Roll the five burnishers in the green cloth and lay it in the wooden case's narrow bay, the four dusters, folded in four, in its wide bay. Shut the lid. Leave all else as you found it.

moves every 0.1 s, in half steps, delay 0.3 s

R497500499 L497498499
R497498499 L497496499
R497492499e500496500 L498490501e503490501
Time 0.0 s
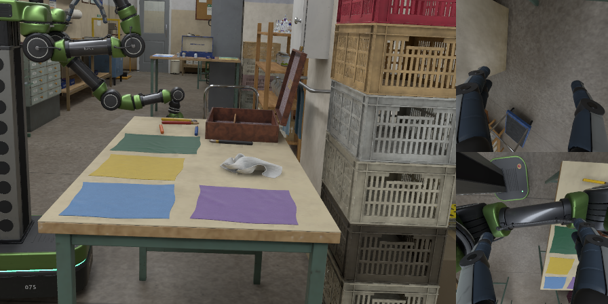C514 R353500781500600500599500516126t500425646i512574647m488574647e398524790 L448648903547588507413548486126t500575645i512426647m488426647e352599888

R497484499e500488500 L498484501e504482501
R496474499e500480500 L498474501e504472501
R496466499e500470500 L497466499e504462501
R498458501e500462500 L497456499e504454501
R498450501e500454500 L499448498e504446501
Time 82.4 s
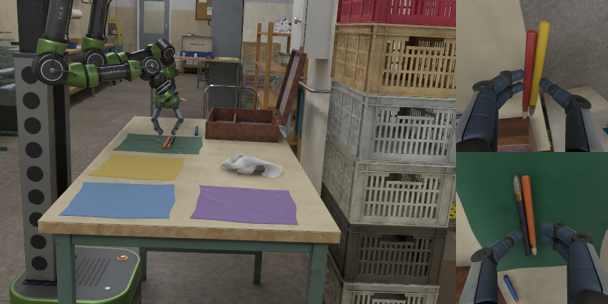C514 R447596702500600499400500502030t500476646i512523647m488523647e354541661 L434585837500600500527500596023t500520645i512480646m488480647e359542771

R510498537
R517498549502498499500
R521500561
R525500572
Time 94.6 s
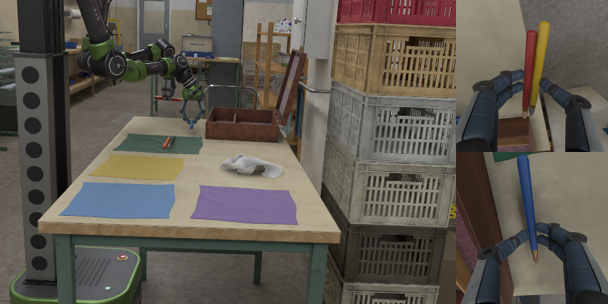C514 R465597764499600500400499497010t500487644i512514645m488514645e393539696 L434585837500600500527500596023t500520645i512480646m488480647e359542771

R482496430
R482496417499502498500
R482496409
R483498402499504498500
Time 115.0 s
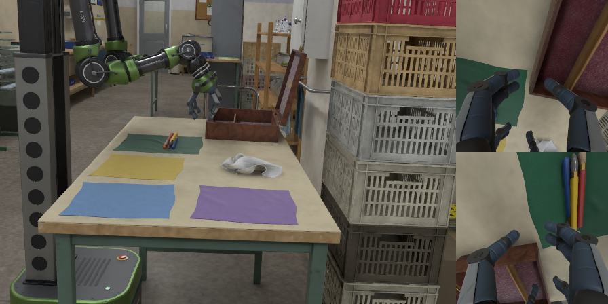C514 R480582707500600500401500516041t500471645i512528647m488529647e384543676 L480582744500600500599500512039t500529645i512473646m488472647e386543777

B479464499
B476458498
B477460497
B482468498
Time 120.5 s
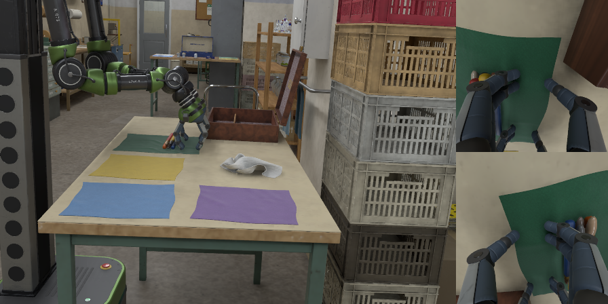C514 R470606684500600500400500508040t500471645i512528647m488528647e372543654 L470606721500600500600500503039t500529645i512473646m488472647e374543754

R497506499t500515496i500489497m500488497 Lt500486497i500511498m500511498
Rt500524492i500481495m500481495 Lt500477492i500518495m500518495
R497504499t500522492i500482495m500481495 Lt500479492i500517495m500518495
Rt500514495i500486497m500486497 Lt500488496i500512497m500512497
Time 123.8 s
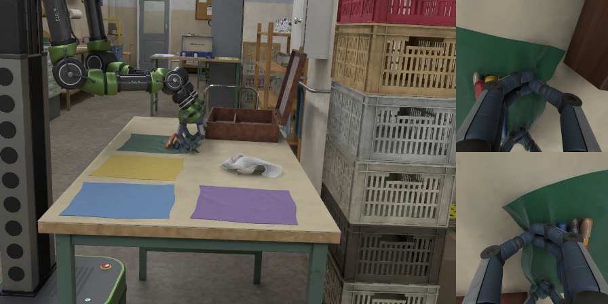C514 R470607684500600500400500508000t500494641i512506643m488506643e372543654 L471607721501600500600499503000t500509643i512492644m488492644e374543754

Lt500507502
Rt500499501
Rt500498501i500502501m500502501 Li500493502
Li500494502m500494502
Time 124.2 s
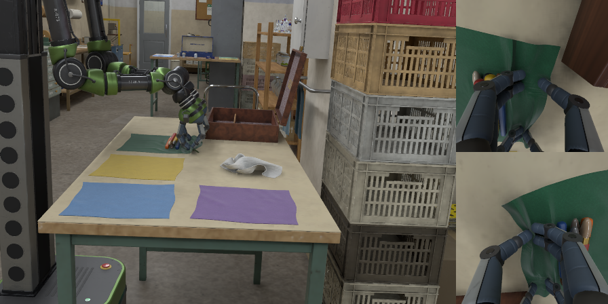C514 R470606684500600500400500508000t500491643i512508644m488508644e372543654 L471606721500600500600500503022t500519645i512480646m488480646e375543754

Rt500497502i500503502m500503502 Lt500507501i500491502m500491502
L494508502
Rt500497502i500503502 L492508503t500508501i500490501m500490501
Lt500509501i500488501m500488501
L492508503t500508500
L492508503t500510500i500488501m500488501
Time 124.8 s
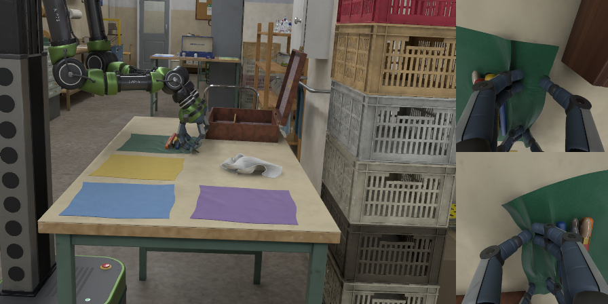C514 R470606684501600500400501508001t500490644i512508645m488508645e372543654 L471606721500600500600500503029t500523646i512478647m488478647e374543754

L493508504i500490500m500490500
L493508504499500498500t500500499
L492508503501500496500t500495499i500495500m500495500
Li500497501m500497501
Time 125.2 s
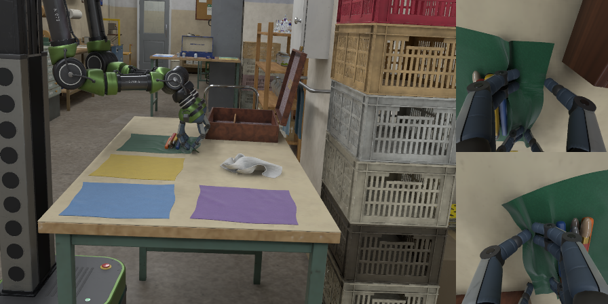C514 R470606684501600500400501508001t500490644i512508645m488508645e372543654 L471606721500600500600500503045t500532646i512470647m488470647e374543754

L494508502500502494500t500496500i500499501m500499501
L494508502i500500501m500500501
Li500501501m500501501
L496510501501500497500i500502501m500502501
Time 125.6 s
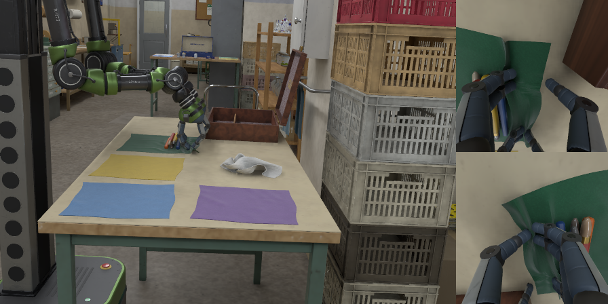C514 R470606684501600500400501508001t500490644i512508646m488508646e372543654 L471606721502600500600498503045t500529645i512467646m488467646e373543755

Li500502501m500502501
Li500503501m500503501
L499510503i500504501m500503501
Lm500504500
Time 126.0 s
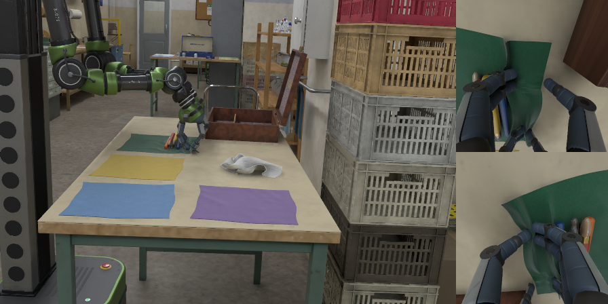C514 R470606684501600500400501508002t500490644i512508646m488509646e372543654 L470606721503600500600497503042t500528645i512469647m488469647e372543755

Lt500501500m500503500
L503510503500500500500
L505512502
L505512502501500502500i500503500
L505512502
hold
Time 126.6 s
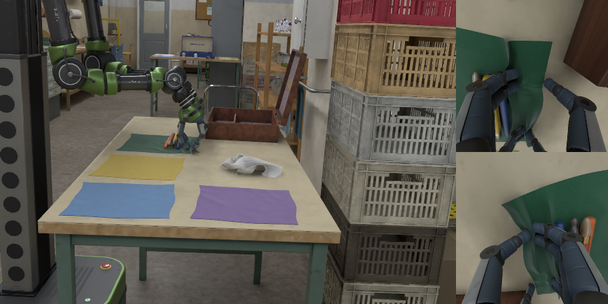C514 R470606684501600500400501508002t500490644i512508646m488509646e372543654 L470606721502600500600498503040t500529645i512471647m488472647e373543755

hold
hold
hold
hold
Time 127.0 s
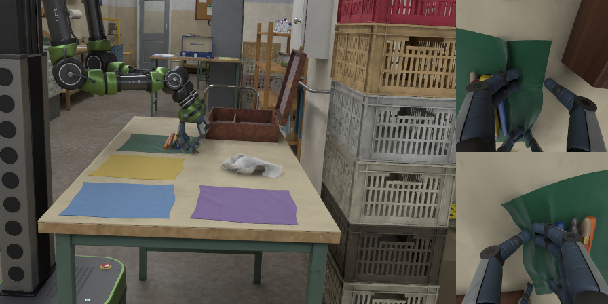C514 R470606684501600500400501508002t500490644i512508646m488509646e372543654 L471606721501600500600499503040t500529645i512472646m488472647e374543754

hold
Rt500504499i500498499m500498499 L499510503
Rt500515493i500489495m500489495 L499506503500498500500
Rt500525485i500481490m500481490
R498506501t500526482i500478488m500478488 L499504503
hold
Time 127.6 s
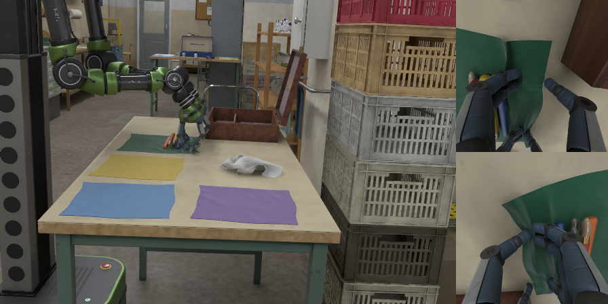C514 R470606684501600500400501508000t500494643i512506644m488506644e372543654 L471606721501600500600499503040t500529645i512472646m488472647e374543754

Rt500524484
R497506499
hold
Lt500495500i500505500m500505500
hold
R497508499 Li500505500m500505500
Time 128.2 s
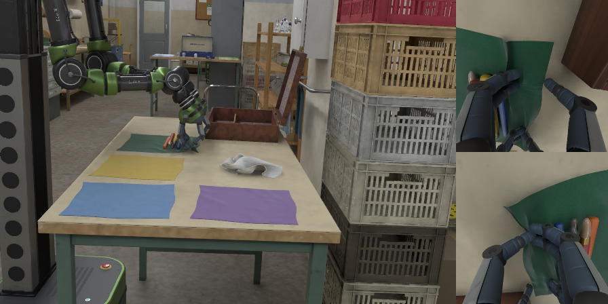C514 R470607684501600500400501508000t500496641i512504643m488505643e372543654 L471606721500600500600500504039t500529645i512473647m488473647e374543754

Lt500495500i500505500m500505500
L498506501i500504500m500505500
Lt500496500i500504500
R497506499 Lt500496500i500504500m500504500
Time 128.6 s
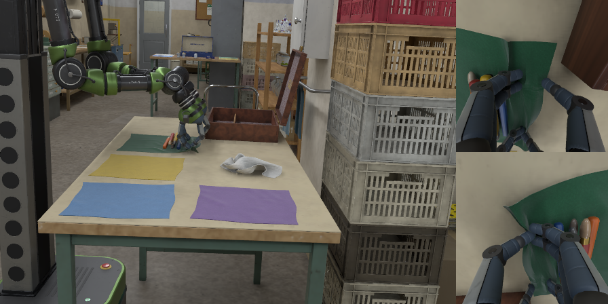C514 R470607684501600500400501508000t500496641i512504643m488505643e372543654 L471606721501600500600499504028t500524645i512478646m488478646e374543754

Lt500496500i500504500m500504500
Lt500496500
R497508499 Lt500496500i500504500m500504500
Lt500496500i500503501
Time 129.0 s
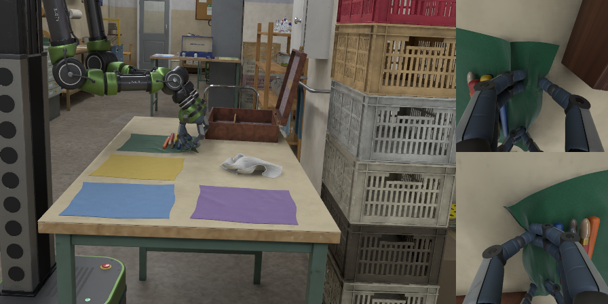C514 R470607684501600500400501508000t500496641i512504643m488505643e372543654 L471606721501600500600499503019t500519645i512483646m488483646e374543754

R497506499 Lt500496500i500503501m500503501
L498506501t500495500i500504501m500503501
Lt500495500i500504500m500504500
Lt500495500i500504500m500504500
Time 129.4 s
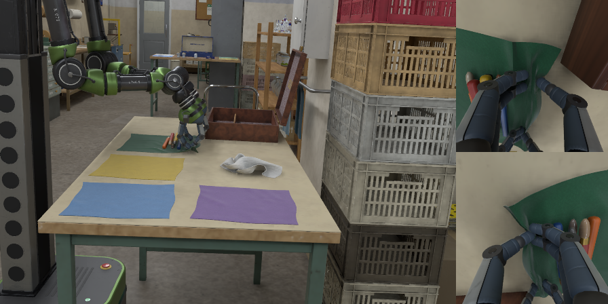C514 R470607684501600500400501508000t500496641i512504643m488505643e372543654 L471606721501600500600499503011t500515645i512487646m488486646e374543754

R497508499 Lt500495500i500504500m500504500
Lt500495500i500504500m500504500
Lt500495500i500504500m500504500
R497506499 L496506501501500502500t500495500i500504500m500504500
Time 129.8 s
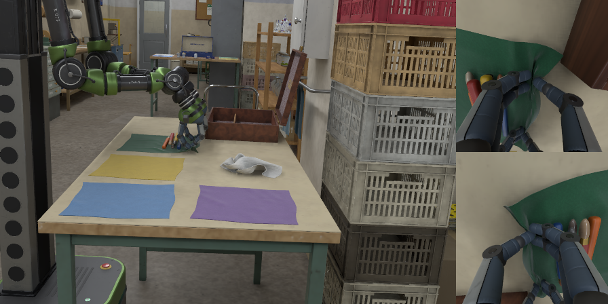C514 R470607684501600500400501508000t500496641i512504643m488505643e372543654 L472606721501600500600499503002t500510645i512491646m488490646e374543754

Lt500495500i500504500m500504500
Lt500495500i500505500m500505500
L494506502i500506500m500506500
Lt500498499i500502499m500507499
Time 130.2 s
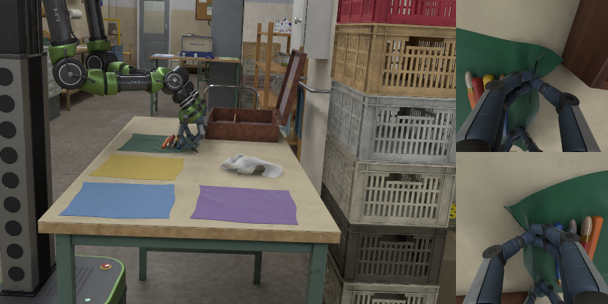C514 R470607684501600500400501508000t500496641i512504643m488505643e372543654 L472606721501600500600499503000t500506646i512494647m488493647e375543754

Lt500486493i500511495m500510495
R497508499 L496506501t500473484i500520489m500520489
Lt500463474i500529482m500528482
hold
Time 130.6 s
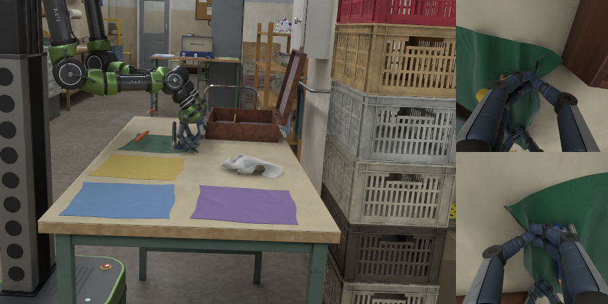C514 R470607684501600500400501508000t500496641i512504643m488505643e372543654 L471606721501600500600499503000t500507647i512495647m488495648e374543754

R497506499 L498506501
hold
hold
Li500528483
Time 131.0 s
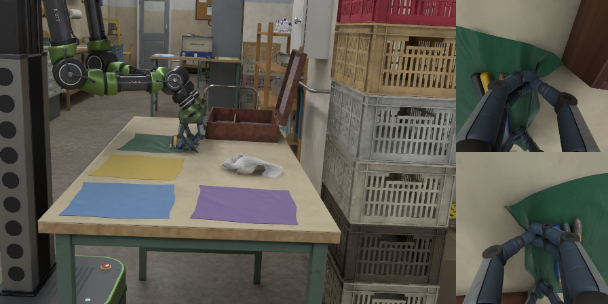C514 R470607684501600500400501508000t500496641i512504643m488505643e372543654 L471606721501600500600499503000t500505646i512496647m488495647e374543754

hold
hold
hold
R497504499 L496504501
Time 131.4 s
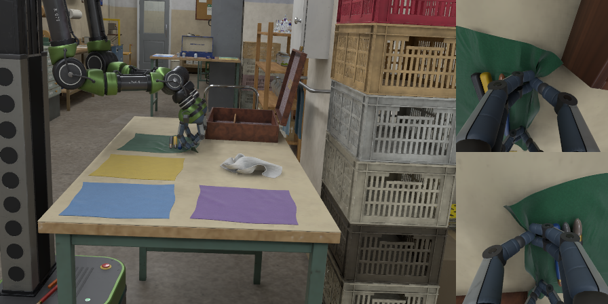C514 R470607684501600500400501508000t500496641i512504643m488505643e372543654 L471606721501600500600499503000t500505646i512496647m488495647e375543754

R497502499 L496502501
R497498499 L496498501
R497492499 L498494501
R497488499 L498490501
R498484501 L498488501
R498484501 L496488501
R498486501 L496488501
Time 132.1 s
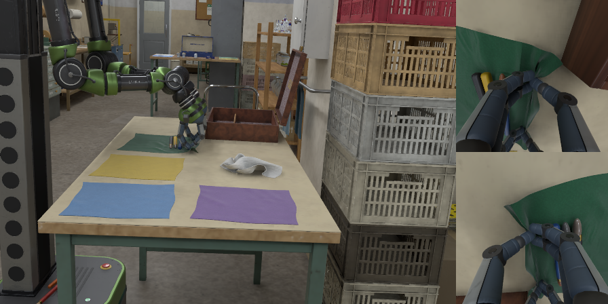C514 R470606684500600500400500508000t500496641i512504644m488505644e372543654 L471605721500600500600500503000t500504646i512496647m488495647e374543754

R497488499 L498490501
R497490499 L498492501
hold
L498496501
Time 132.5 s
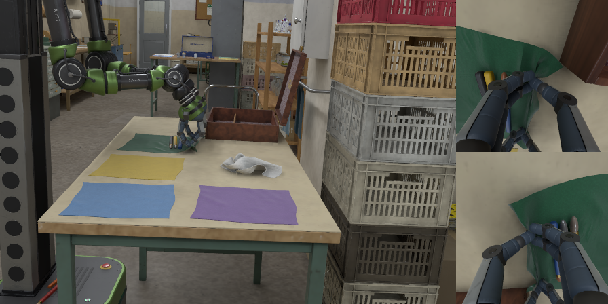C514 R470604684500600500400500508000t500496641i512504644m488505644e372543654 L471604721500600500600500503000t500504646i512496647m488495647e374543755

L498498501
hold
hold
hold
hold
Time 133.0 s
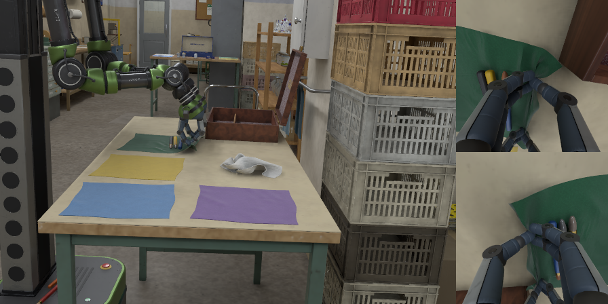C514 R470603684500600500400500508000t500496642i512504644m488505644e372543654 L471603721500600500600500503000t500505646i512496647m488495647e374543755

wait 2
Rt500521487i500483491m500482491 Lt500469478i500525485m500525485
Rt500511495i500492497m500491497 Lt500483489i500513492m500513492
Rt500497502i500503502m500502502 Lt500501498i500499498m500499498
Rt500492504i500507503m500506503 Lt500507500i500493500m500494500
Rt500491504i500508503m500507503 Lt500509501i500492501m500494501
Rm500506502 Lt500508501i500493501m500494501
Rt500498501i500502501m500503501 Lt500503500i500497500m500497500
Li500500499m500499500
Rt500498499i500502499m500503499 Lt500502500i500498500m500498500
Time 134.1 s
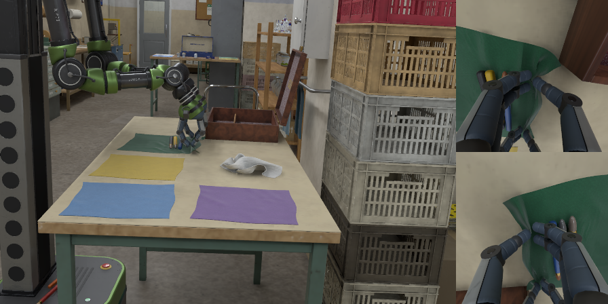C514 R470603684500600500400500508006t500488646i512511647m488511647e372543654 L471603721500600500600500503006t500512646i512489647m488489647e374543755

hold
Rt500498500 Lm500498500
Rm500501500
Rt500496500i500504500m500503500 Lt500503500i500496500m500496500
Rt500497500 Li500497500
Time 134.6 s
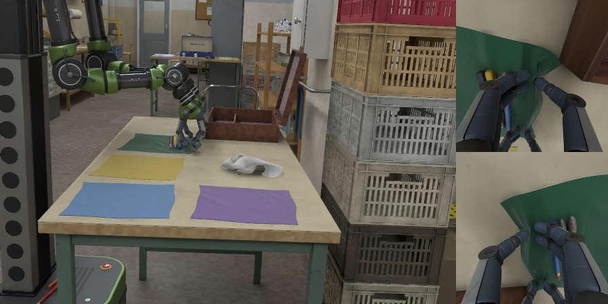C514 R470603684500600500400500508011t500485646i512513646m488514646e372543654 L471603721500600500600500503012t500515646i512486647m488487647e374543755

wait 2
Rt500496500i500503500m500504500 Lt500503500i500496500m500497500
Lt500503500m500497500
Rt500497500 Li500497500
hold
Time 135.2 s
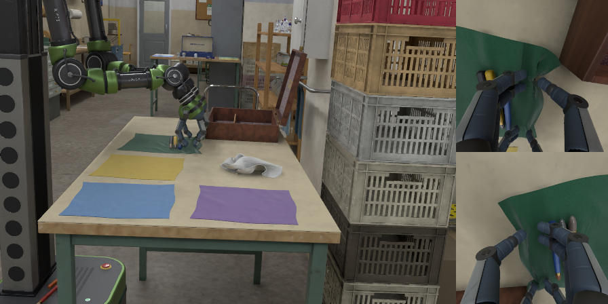C514 R470603684500600500400500508018t500482646i512517646m488517646e372543654 L471603721500600500600500503018t500518646i512483647m488483647e374543755

Rt500497500i500504500m500503500 Lt500504500i500497500m500496500
Li500497500
hold
Lt500501500
R497496499 L498496501
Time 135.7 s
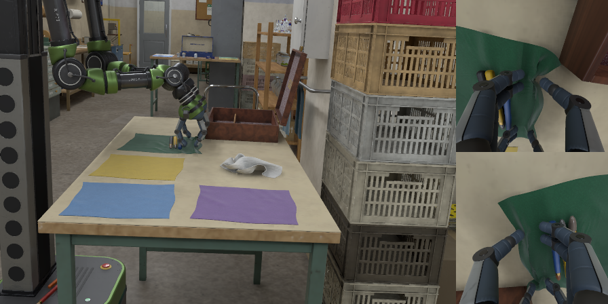C514 R470603684500600500400500508027t500477646i512522646m488522646e372543654 L471603721500600500600500503028t500523646i512479647m488478647e374543755

R496490495 L495490504
R491480492 L492480507
R488468489 L487468511
R482456485 L482456517
R479444482 L477446520
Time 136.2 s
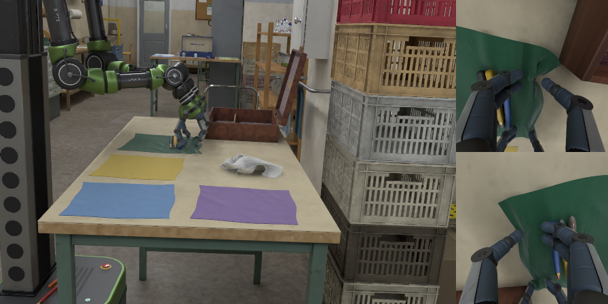C514 R470602683500600500400500508029t500476646i512523646m488523646e371543654 L471602722500600500600500503030t500524646i512477647m488477647e373543755

R476436479 L474436524
R473430477 L473430526
R471428476 L472426529
R471426476 L472426529
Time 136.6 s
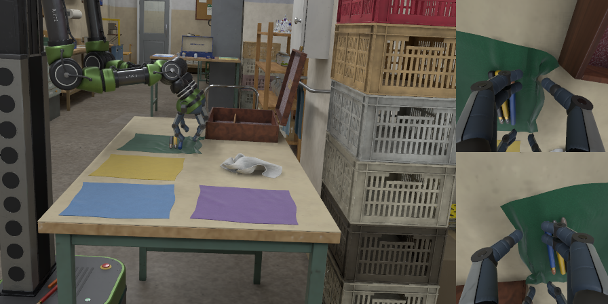C514 R468595681501600500400501508030t500476646i512523646m488523646e368543652 L469595724501600500600499504030t500524646i512477647m488477647e370543756

R473428476 L472428529
R473430476 L473432526
R476436479 L476438523
R479446482 L479446520
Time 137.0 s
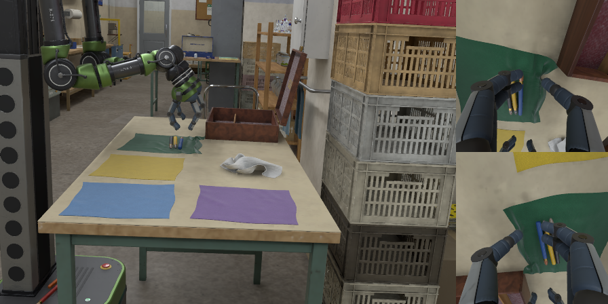C514 R463584677501600500400501508030t500476646i512523646m488523646e364544651 L464584729501600500600499503030t500524646i512477647m488477647e366544758

R483460487 L484460516
hold
hold
R497496499 L496496501
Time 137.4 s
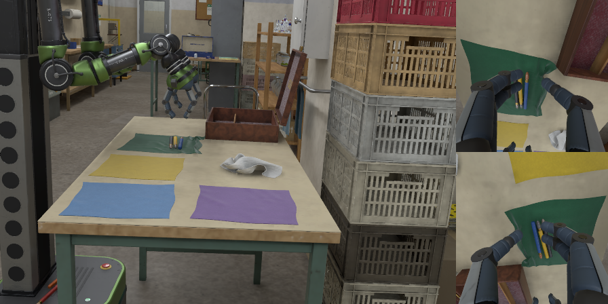C514 R460574674501600500400501508030t500476646i512523646m488523646e363544650 L461574733501600500600499503030t500524646i512477647m488477647e365544759

hold
hold
L502500518500494500500
L504500537500488500500
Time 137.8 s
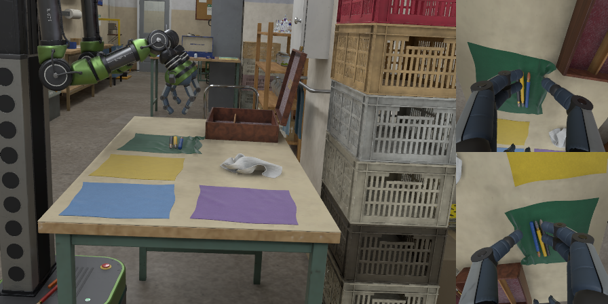C514 R459572673500600500400500508030t500476646i512523646m488523646e363544650 L460572733500600500600500503030t500524646i512477647m488477647e365544759

L507502557498482501500
L506502568498478501500
L504502575498476501500
L503502582500474500500
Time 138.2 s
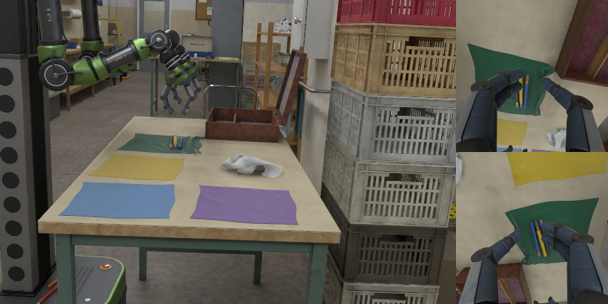C514 R459572673500600500400500508030t500476646i512523646m488523646e363544650 L461572738500600500600500508030t500524646i512477647m488477647e365544759

L500504587500474500500
L498504592500472500500
L494504595500470500500
L490504601500468500500
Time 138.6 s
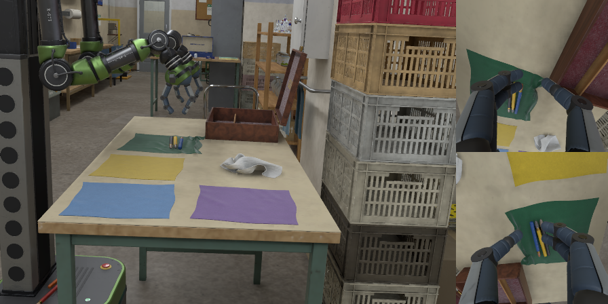C514 R459572673500600500400500508030t500476646i512523646m488523646e363544650 L462573751500600499598501522030t500524646i512477647m488477647e364544759

L485504604498466501500
L479504606498466501500
L474506608498464501500
L470506610500462500500
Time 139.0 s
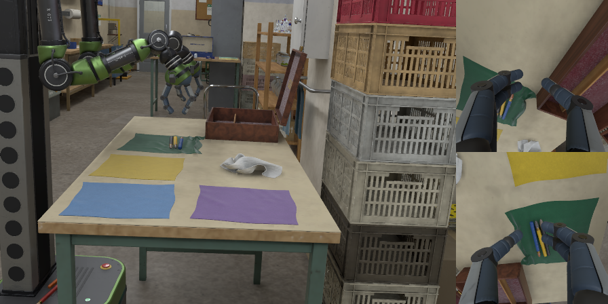C514 R459572673500600500400500508030t500476646i512523646m488523646e363544650 L461574766500600498592501539030t500524646i512477647m488477647e363544760

L464506612501462502500
L458504612501462502500
L450504612498460501500
L443506611498460501500
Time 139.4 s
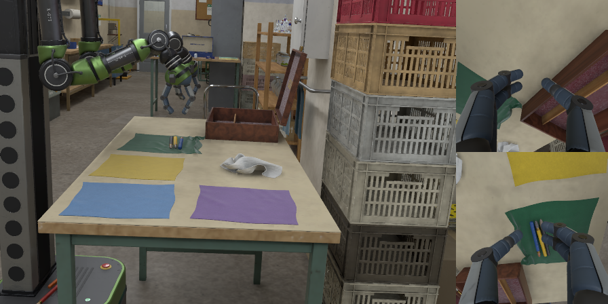C514 R459572673500600500400500508030t500476646i512523646m488523646e363544650 L458575784500600496582502557030t500524646i512477647m488477647e362544760

L438506608498460501500
L433506606500460500500
L427506601500458500500
L420506599500458500500
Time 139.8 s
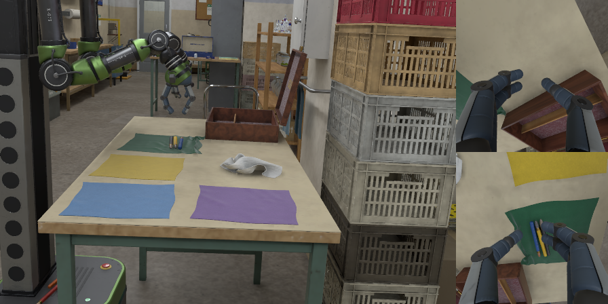C514 R459572673500600500400500508030t500476646i512523646m488523646e363544650 L450576802500600495568504573030t500524646i512477647m488477647e361544759

L414504595498458501500
L410504590498458501500
L406506585498458501500
L403506580500458500500
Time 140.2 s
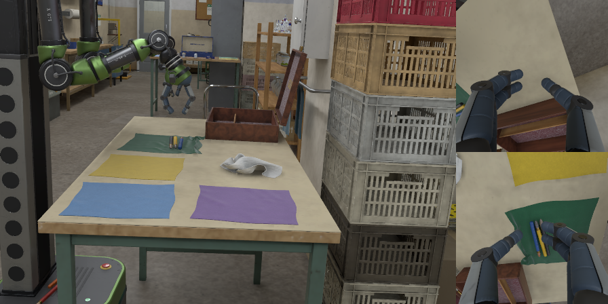C514 R459572673500600500400500508030t500476646i512523646m488523646e363544650 L438577819502600494549504587030t500524646i512477647m488477647e360544759

L400506572500458500500
L398506567500460500500
L395504559500460500500
L394504555499460498500
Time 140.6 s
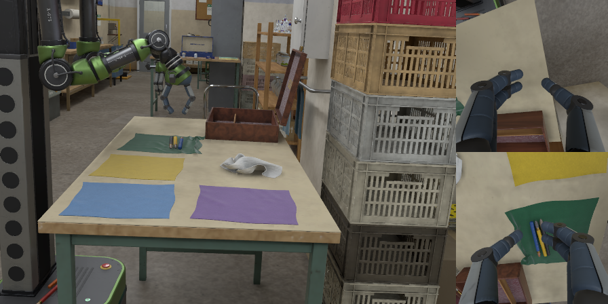C514 R459572673500600500400500508030t500476646i512523646m488523646e363544650 L423578832504600493528506596030t500524646i512477647m488477647e360544758

L393504547497460499500
L394504543498462501500
L396506536498462501500
L398506531500464500500
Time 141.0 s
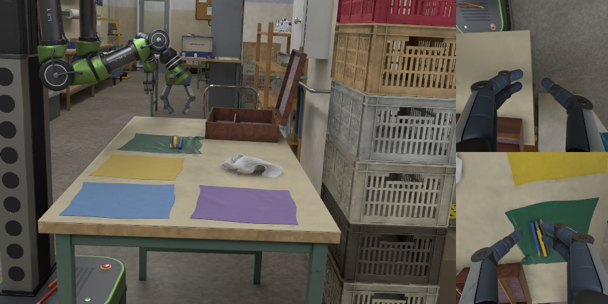C514 R459572673500600500400500508030t500476646i512523646m488523646e363544650 L407579842507600493505507600030t500524646i512477647m488477647e360544756

L398504524500464500500
L401504519500466500500
L405504513500468500500
L408504510500470500500
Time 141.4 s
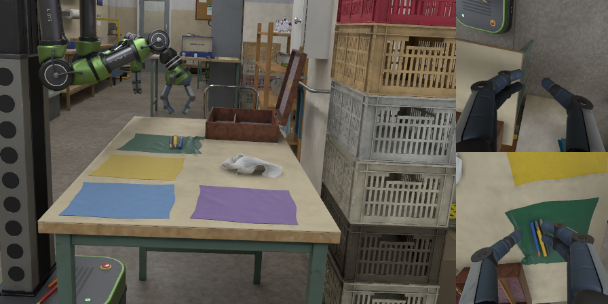C514 R459572673500600500400500508030t500476646i512523646m488523646e363544650 L390580848508599494485508599030t500524646i512477647m488477647e360544755

L413504506500470500500
L417502503499472498500
L422502499499474498500
L427502497500476500500
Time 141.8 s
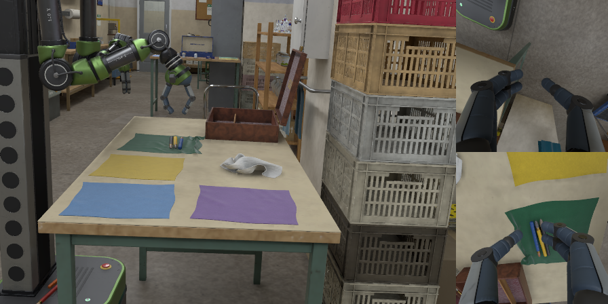C514 R459572673500600500400500508030t500476646i512523646m488523646e363544650 L376581850510599495468508594030t500524646i512477647m488477647e361544754

L435502495500478500500
L444502496500480500500
L459502497500486500500
hold
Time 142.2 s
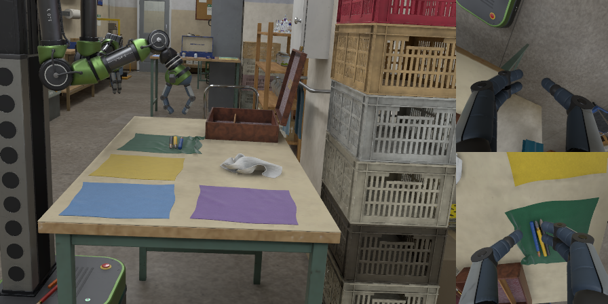C514 R459572673500600500400500508030t500476646i512523646m488523646e363544650 L364582850512599496455509589030t500524646i512477647m488477647e362544753

hold
hold
hold
hold
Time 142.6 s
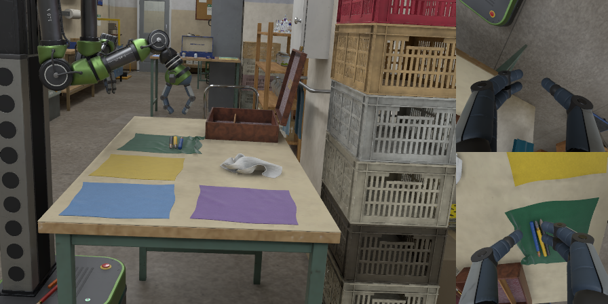C514 R459572673500600500400500508030t500476646i512523646m488523646e363544650 L359582850512599497450509586030t500524646i512477647m488477647e362544753

hold
L499498496
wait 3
L497500499
hold
